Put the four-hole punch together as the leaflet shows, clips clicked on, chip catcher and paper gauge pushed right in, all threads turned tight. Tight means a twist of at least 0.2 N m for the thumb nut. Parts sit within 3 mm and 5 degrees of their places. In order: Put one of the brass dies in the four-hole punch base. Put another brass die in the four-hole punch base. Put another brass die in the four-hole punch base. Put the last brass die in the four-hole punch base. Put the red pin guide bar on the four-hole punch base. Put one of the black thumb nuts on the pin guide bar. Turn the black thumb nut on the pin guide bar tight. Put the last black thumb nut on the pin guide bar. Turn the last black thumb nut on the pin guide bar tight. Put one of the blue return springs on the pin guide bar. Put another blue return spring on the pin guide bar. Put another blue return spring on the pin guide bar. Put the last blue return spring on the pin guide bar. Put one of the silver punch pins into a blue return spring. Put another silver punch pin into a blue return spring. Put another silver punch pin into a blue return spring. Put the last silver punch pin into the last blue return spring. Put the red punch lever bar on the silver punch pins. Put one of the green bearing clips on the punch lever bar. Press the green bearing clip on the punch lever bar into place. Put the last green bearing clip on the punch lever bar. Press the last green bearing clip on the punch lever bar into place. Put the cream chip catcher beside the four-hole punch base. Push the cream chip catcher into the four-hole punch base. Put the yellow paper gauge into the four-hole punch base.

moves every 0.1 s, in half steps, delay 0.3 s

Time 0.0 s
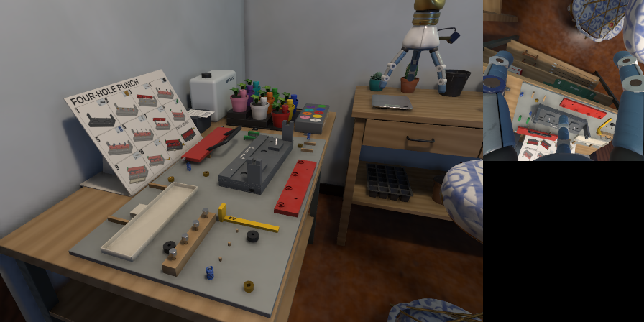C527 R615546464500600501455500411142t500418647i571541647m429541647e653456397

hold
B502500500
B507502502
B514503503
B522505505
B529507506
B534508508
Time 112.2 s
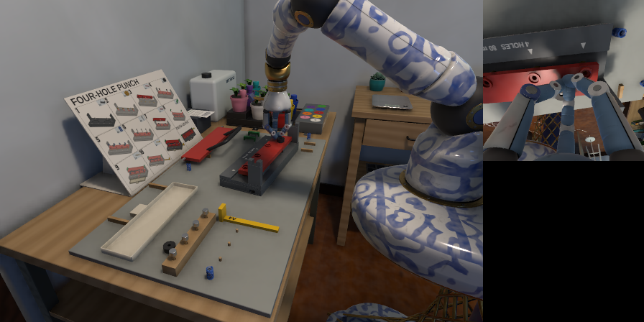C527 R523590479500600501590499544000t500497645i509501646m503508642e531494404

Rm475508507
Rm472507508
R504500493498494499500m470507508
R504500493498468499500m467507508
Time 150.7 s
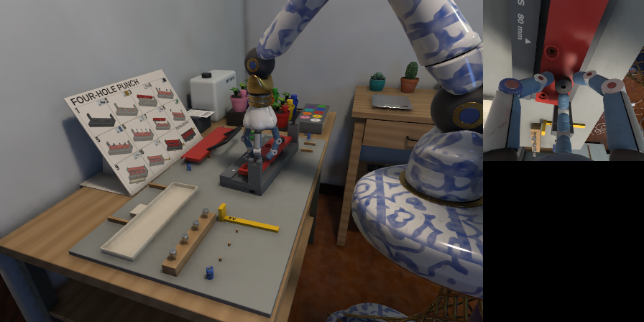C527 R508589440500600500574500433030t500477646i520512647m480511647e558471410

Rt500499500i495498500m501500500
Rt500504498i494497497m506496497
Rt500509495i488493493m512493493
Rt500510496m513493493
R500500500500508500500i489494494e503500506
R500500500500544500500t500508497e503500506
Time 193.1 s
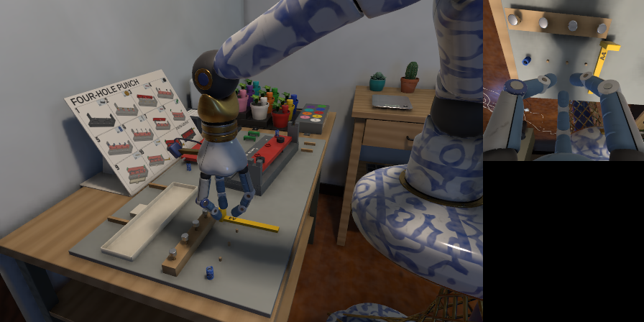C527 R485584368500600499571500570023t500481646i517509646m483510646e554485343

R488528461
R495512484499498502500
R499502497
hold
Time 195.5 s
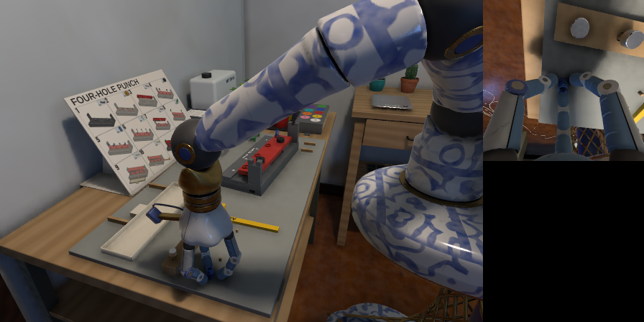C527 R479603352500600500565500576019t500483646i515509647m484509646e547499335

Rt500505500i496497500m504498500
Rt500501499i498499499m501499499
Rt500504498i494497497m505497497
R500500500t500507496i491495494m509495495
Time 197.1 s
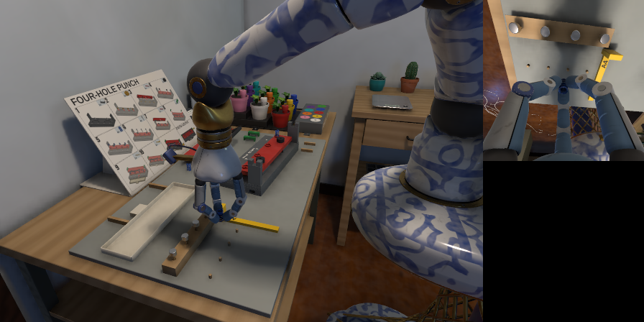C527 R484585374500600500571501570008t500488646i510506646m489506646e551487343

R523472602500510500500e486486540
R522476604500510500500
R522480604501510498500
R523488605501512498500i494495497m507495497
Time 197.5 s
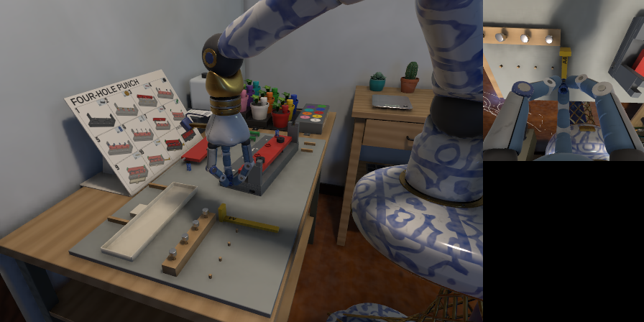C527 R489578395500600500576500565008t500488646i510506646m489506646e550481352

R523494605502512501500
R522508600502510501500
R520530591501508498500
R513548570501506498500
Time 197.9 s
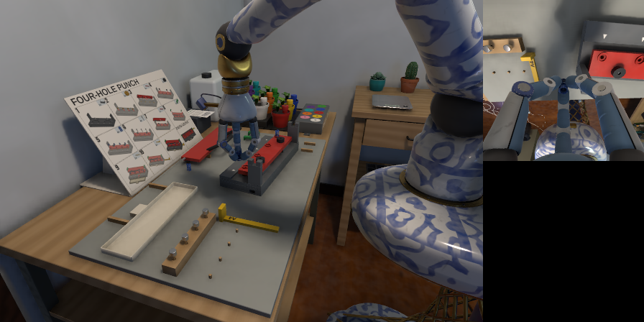C527 R494574417500600499581500558009t500488646i510506646m489506646e546480362

R509556537502504501500e469530519
R505544512
R502522501
hold
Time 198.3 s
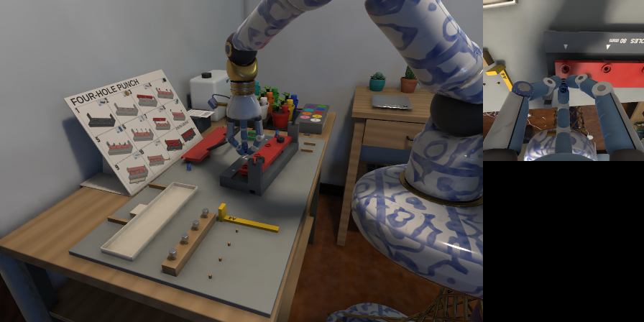C527 R497581434501600499584500554009t500488646i511506647m489506647e539483373

hold
hold
hold
R496506500494500499500
R494512499489500499500
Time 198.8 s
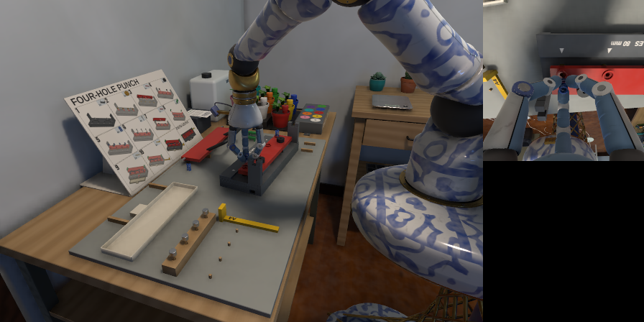C527 R498586435500600500584500554009t500488646i511506647m489506647e537486374

R495514502491500500500
R499510502
R501508498
R501508498
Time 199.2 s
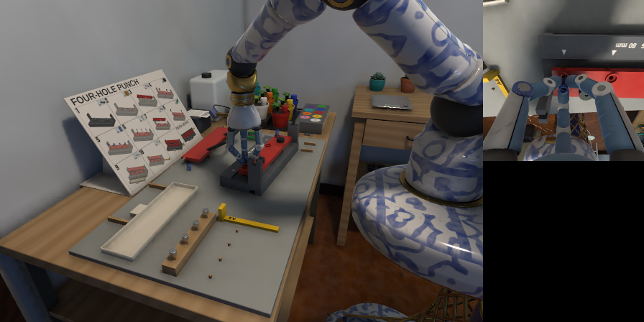C527 R497588435501600495584502554009t500488646i511506647m489506647e535487377

R501508498
R502506501
hold
hold
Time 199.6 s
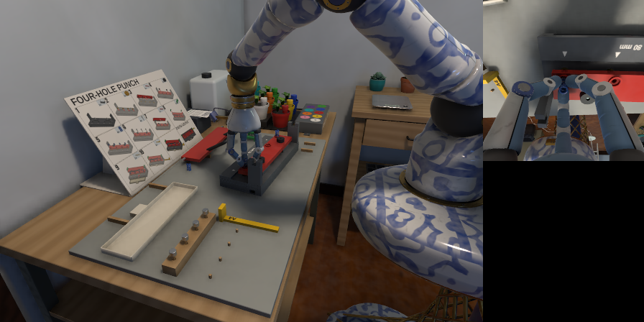C527 R497589435500600495584502554008t500488646i511506647m489506647e535488377

R500502500t500505498i495496498m505496497
Rt500502499i498499499m502499499
Rt500499500i501500500m500501500
Rt500499500i501501500m499501500
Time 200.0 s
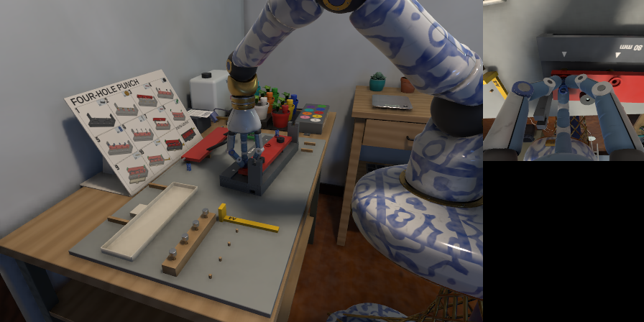C527 R497590435500600495584502554008t500488646i510506646m489506647e534488377

Rt500498500i502501500m499501500
Rt500498499i503502500m498501499
Rt500495500i506503501m496502500
Rt500496500i507504501
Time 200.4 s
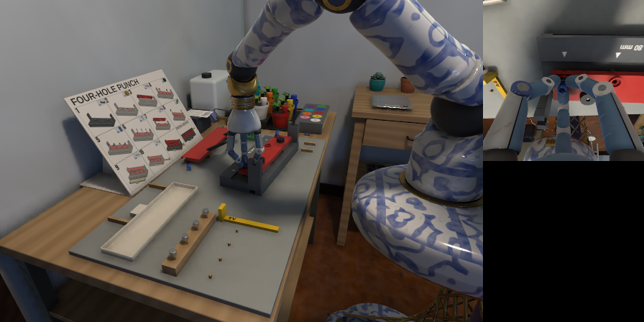C527 R497590435500600495584502554011t500486647i511506646m487507647e534488377

Ri504502501
Rm499501500
hold
hold
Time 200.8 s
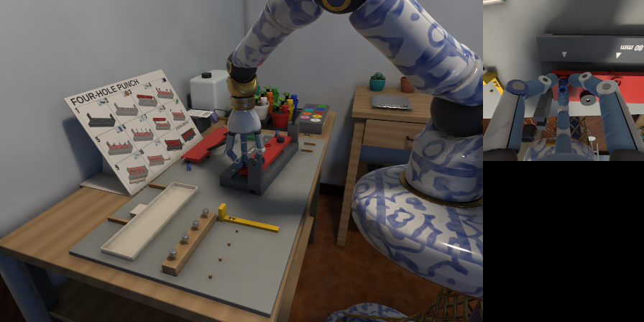C527 R497590435500600495584502554021t500481647i516509646m484509647e534488377

R500496500
R500480500
R500462500
R500450500
R500448500
R500466500
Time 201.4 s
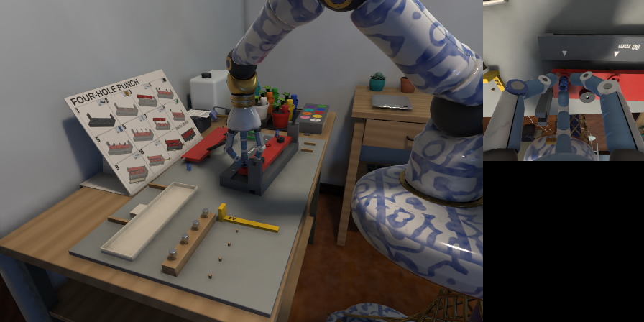C527 R497587435500600495584502554022t500481647i517509647m484510647e535487377

hold
hold
R500500500
B500499500
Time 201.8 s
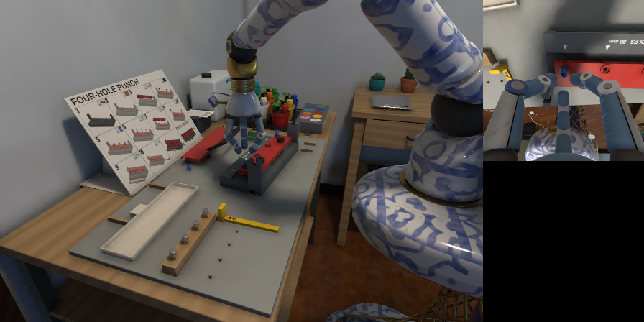C527 R497579435500600495584503554022t500481647i517509647m484510647e539483376

B504492500
B512479500
B519465500
B523456499
B523456499
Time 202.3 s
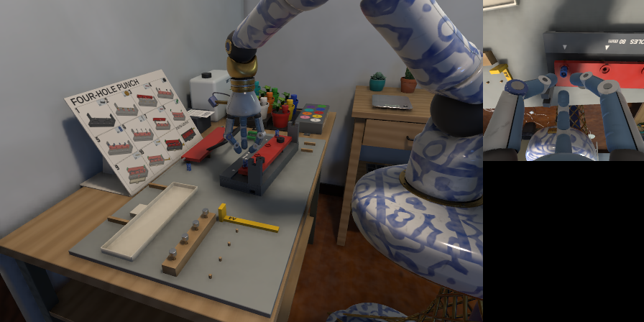C527 R497579435500600495584502554022t500481647i517509647m484510647e539483377

B521463500
B514475500
B506489500
R502498497
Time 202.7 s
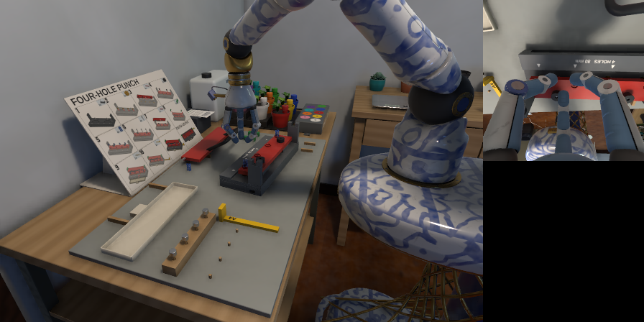C527 R495579455500600495584502553022t500481647i517509647m484510647e536483396

hold
hold
hold
hold
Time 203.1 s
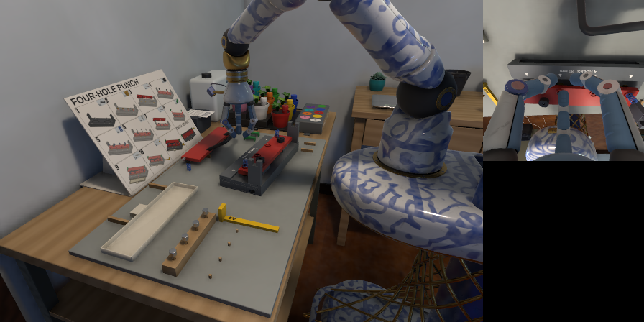C527 R494579462500600495584502553022t500481647i517509647m484510647e535483404

R498500499500494500500
R483508497501462503500
R468514496500428504500
R460516498500410504500
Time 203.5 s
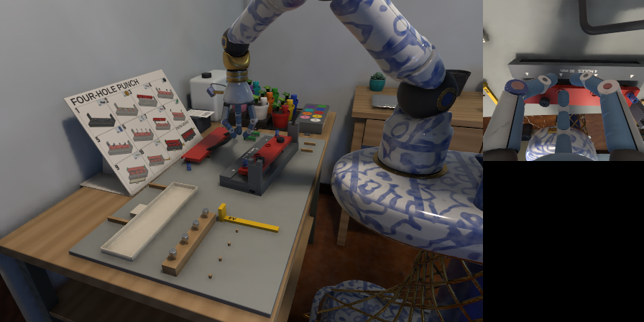C527 R493579462500600495584502553022t500481647i517509647m484510647e535483403

R458516497502406505500
R459516495502406505500
R458516492502406505500e487514518
R459516495500406504500e486516517
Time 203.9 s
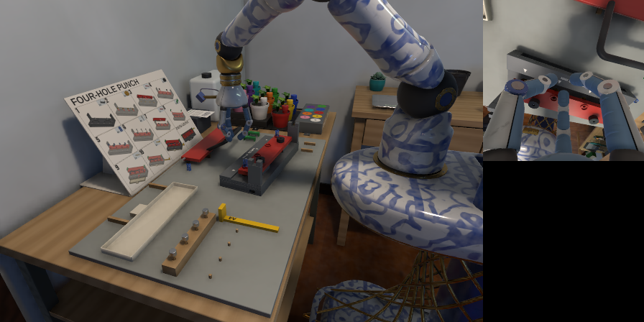C527 R488581461501600495554504584022t500481647i517509647m484510647e534484407

R459516495500406504500
R459514495501406503500
R459514495501406503500
R457514494500406504500
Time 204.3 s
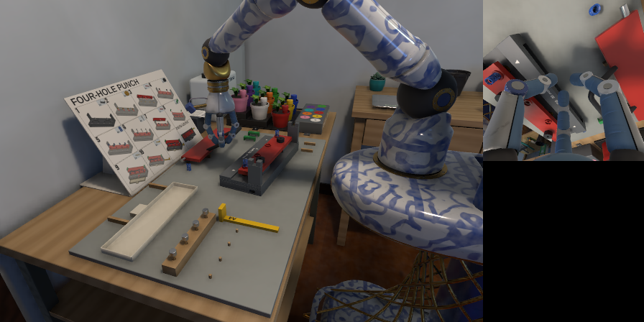C527 R479585460501600497488503599022t500481647i517509647m484510647e531487411

R459516495500406504500
R459516495501406503500
R457514494501406503500
R457514494501406503500e483528518
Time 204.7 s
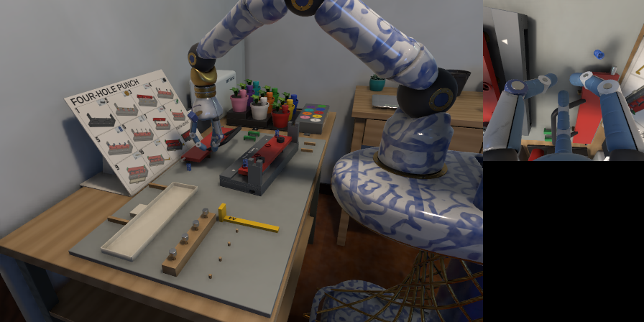C527 R470588459501600498428502569022t500481647i517509647m484510647e529490417

R459514495501406503500
R461516496502408501500
R464514495502416501500
R476508498499448502500
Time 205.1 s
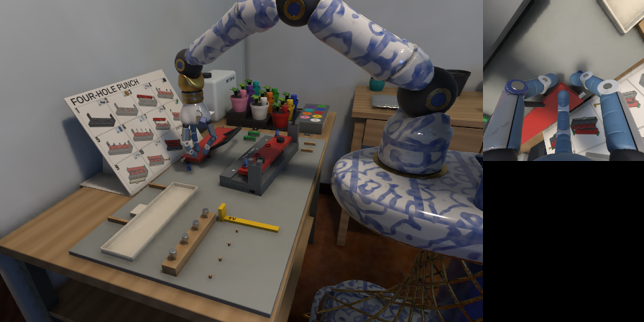C527 R461591458501600499400501507022t500481647i517509647m484510647e526495422

R492502498499480502500
hold
hold
R500500500
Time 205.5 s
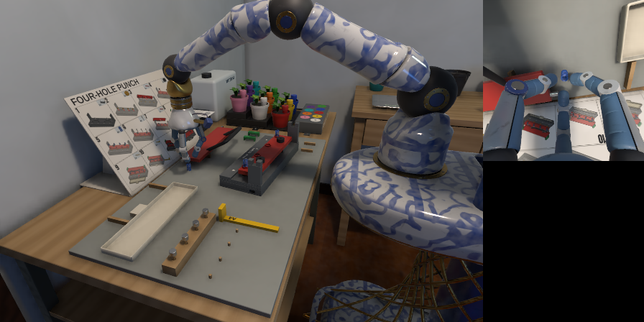C527 R454594457500600500412500453022t500481647i517509647m484510647e523501426

hold
R499508502
R497520501
R497530501
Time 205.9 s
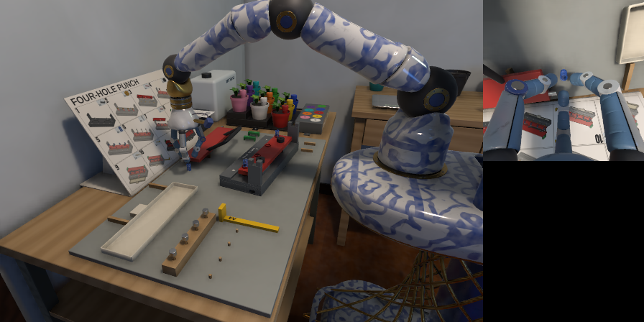C527 R454594457500600500412500452022t500481647i517509647m484510647e523501426

R499532502
R500526500
R500522500
R501514498
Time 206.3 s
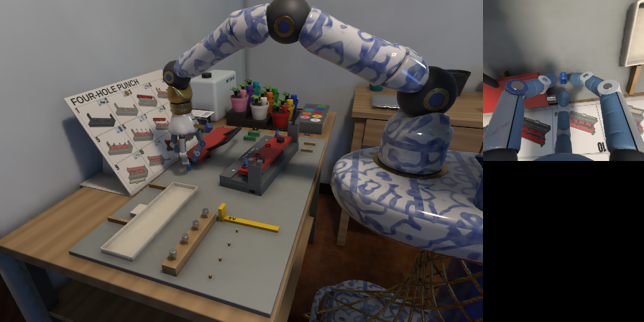C527 R454600458500600500412500452022t500481647i517509647m484510647e521504427

R500506500
hold
hold
hold
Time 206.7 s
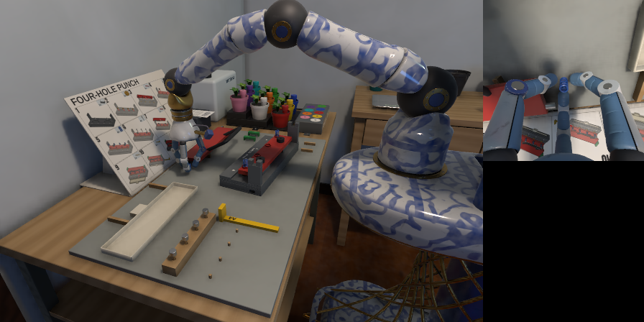C527 R454603458500600500412500452022t500481647i517509647m484510647e521505427

Rt500505500i495498500m505497500
hold
Rt500505500i495497500
Rt500505500i495497500m505497500
Rt500505500i495497500m505497500
Rt500501499i498499499m502499499
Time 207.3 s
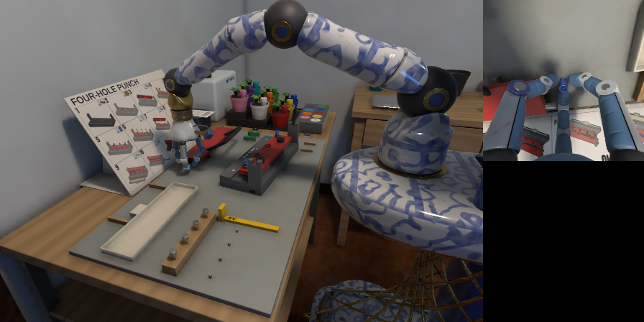C527 R454603458500600500412500452016t500485647i514508647m486508647e521506427

Rt500504497i494496496m505497496
Rt500507496i491494494m509495494
R503488499
R505464498m508495496
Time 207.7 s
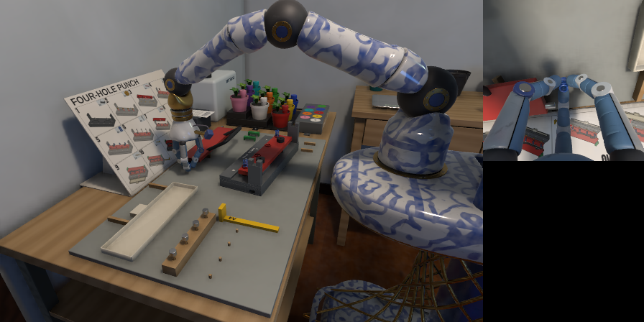C527 R454603458500600500412500452010t500487647i511507648m489507648e521505427

R529448498500504500500m507495496
R565448495500510500500
R592456492500514500500e554412473
R606464491501516498500
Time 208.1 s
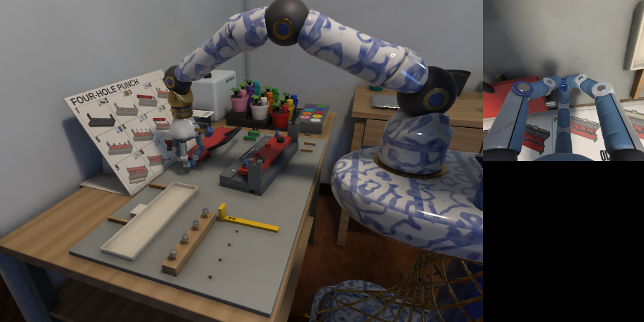C527 R454600457500600500412500452008t500488647i511506647m490506646e522503426

R612472490499518497500
R613478491499518497500
R614482489499518497500
R612486490499518497500
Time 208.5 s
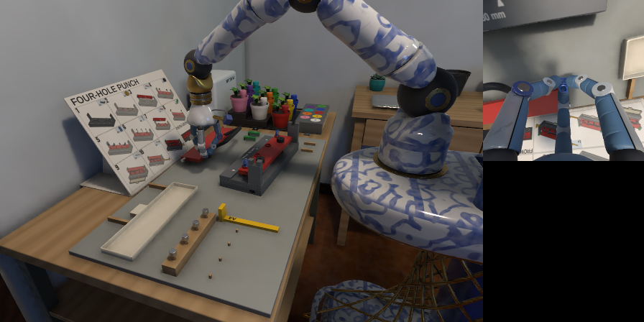C527 R471590456499600501409499460008t500488647i511506647m490506646e532486422

R602490491499516497500
R582492493499514497500
R556496495499510497500
R524498498
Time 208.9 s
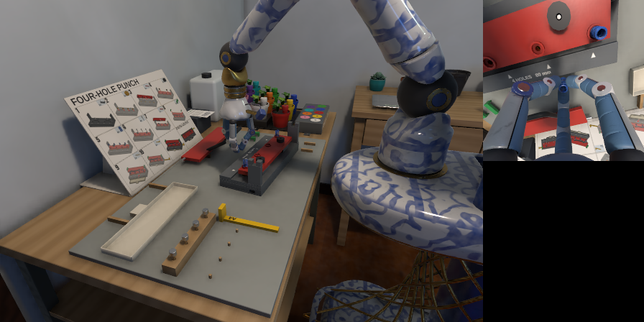C527 R494587453499600500404499472008t500488647i511506647m490506646e547472419

R506500501
hold
hold
R499506502
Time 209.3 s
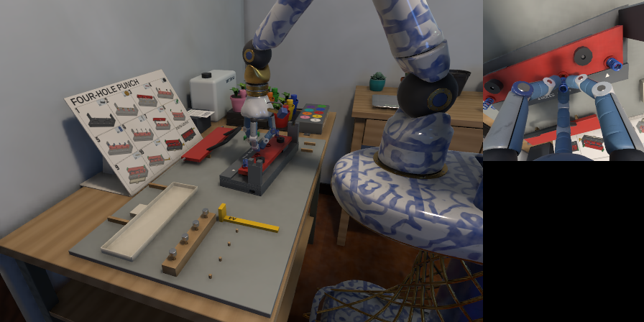C527 R506586452500600500402500479008t500488647i511506647m490506646e555467418

R499510502
R499512502
R500510500
R497508501
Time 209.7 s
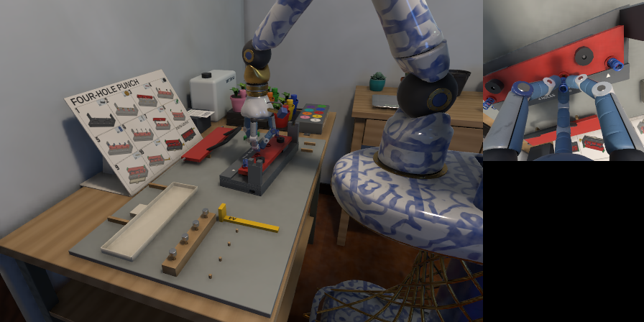C527 R506586452500600500402500479008t500488647i511506647m490506646e555467418

R497506501
R500506500
R501506498
Ri493494496m506494497
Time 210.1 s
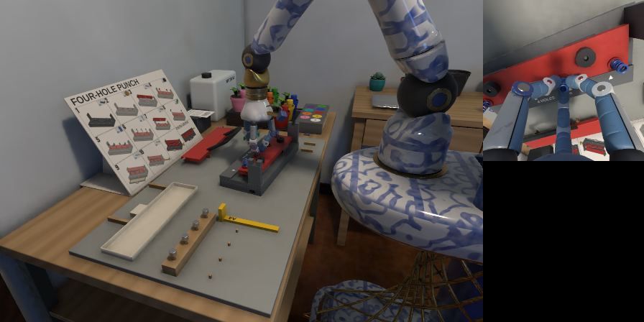C527 R506588453500600500402500479008t500488647i511506647m490506646e553468419

R500502500
hold
hold
Rt500504498i496497498m503497498
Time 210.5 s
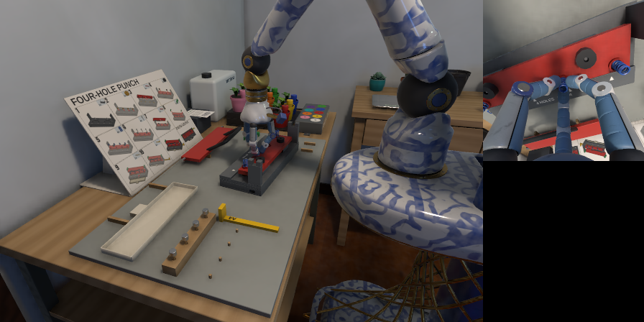C527 R506589452500600500402500479008t500487647i511506647m490506646e552469419

Rt500501500i499500500m500501500
Rt500499500i501501500m499501500
Rt500498500i502501500m499501500
Rt500498499m498501499
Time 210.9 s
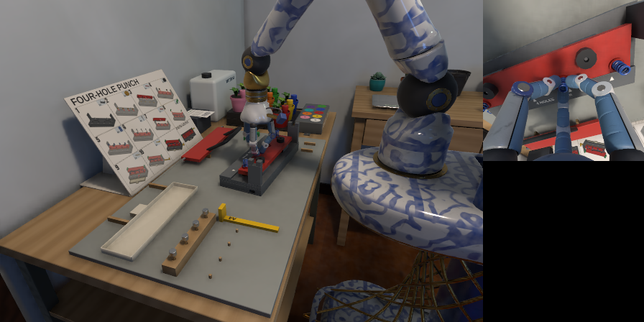C527 R506590452500600500402500479009t500487647i511506647m489505647e552469419

Rt500497500i502501500m497501500
Rt500495500i504502500m495503500
Rt500496500i504502500
hold
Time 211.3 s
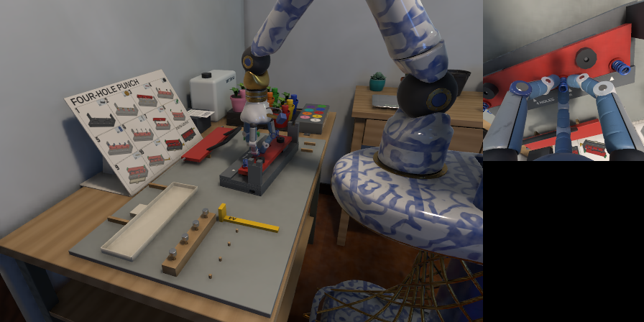C527 R506589453500600500402500479013t500485647i512507647m488507647e552469419

hold
Ri501501500
hold
R501484503500502500500
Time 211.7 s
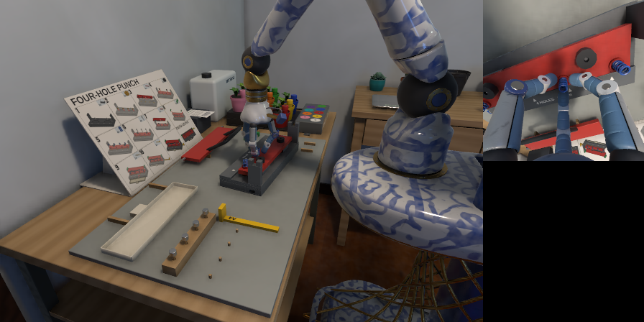C527 R506589453500600500402500479023t500481647i517509647m483510647e552469419

R502458508500504500500
R508442527500514500500e529482493
R516440557500534500500
R522454584500548500500
R529472599500558500500
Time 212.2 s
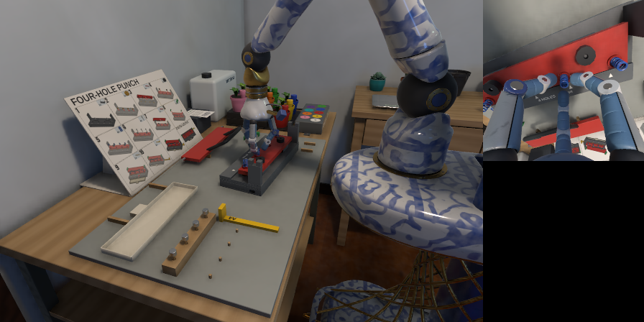C527 R506584454500600500402500481023t500481647i517510647m483510647e556466418

R530492605501560498500
R530508605501560498500
R529522604503560499500
R530534602502560501500
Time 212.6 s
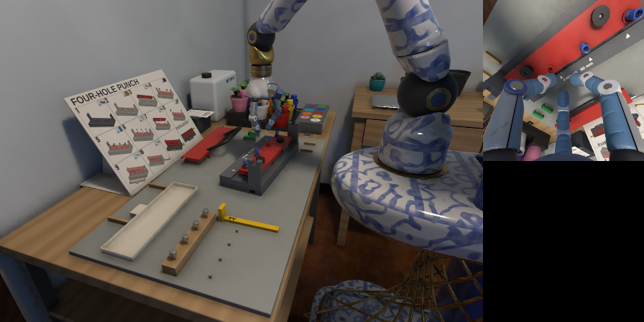C527 R511576469500600499401500511023t500481647i517510647m483510647e558466422

R526544593502554501500
R524556587502550501500e453552554
R519560573503542499500
R515556555503532499500
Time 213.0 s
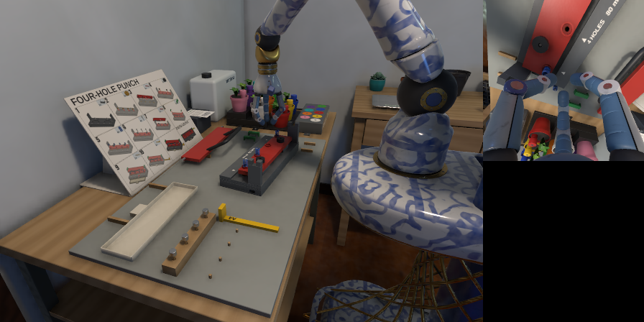C527 R517580490500600499415501552023t500481647i517510647m483510647e550472431

R510540531502518501500
R505520512
hold
hold
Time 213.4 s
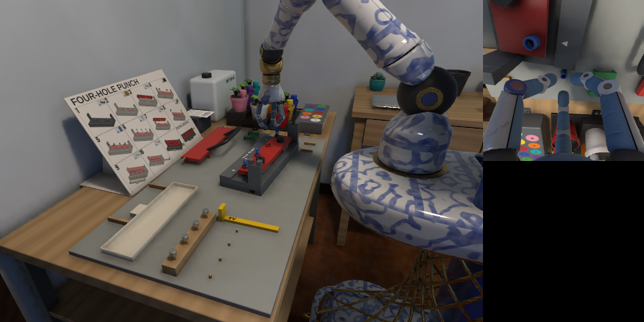C527 R522592506501600500435501576023t500480647i517510647m483510647e542483442

R500498500
hold
R500502500
R499514502
